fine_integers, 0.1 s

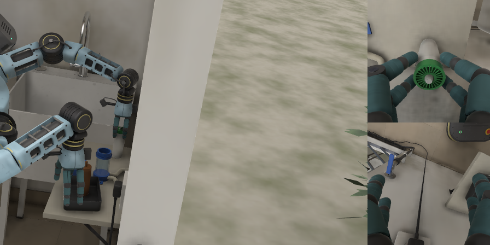R 243 -403 1046, 0 0 -100, 0 100 0, 112, tips 19 -66 131, 19 66 131, -19 66 131, -19 -66 131. L 568 103 956, 0 0 -100, 38 92 0, 28, tips 19 22 130, 19 -22 131, -19 -22 131, -19 22 131. Base. Camera -143 -1748 1913, 43 81 -40, 90 -39 17
24277,-40271,104587,-2,-31409,-19,11170,1857,-6589,13114,1857,6573,13120,-1857,6573,13120,-1857,-6574,13119,56755,10314,95581,-6103,-30809,-49,2776,1875,2199,13037,1857,-2197,13099,-1857,-2197,13056,-1857,2204,13094,0,0,0

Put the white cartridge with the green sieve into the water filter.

24267,-40275,104582,-3,-31403,-21,11170,1857,-6583,13116,1857,6567,13122,-1857,6567,13122,-1857,-6567,13122,56748,10303,95600,-6108,-30814,-43,2868,1875,2081,13099,1857,-2064,13101,-1857,-2122,13056,-1857,2071,13096,0,-2,1
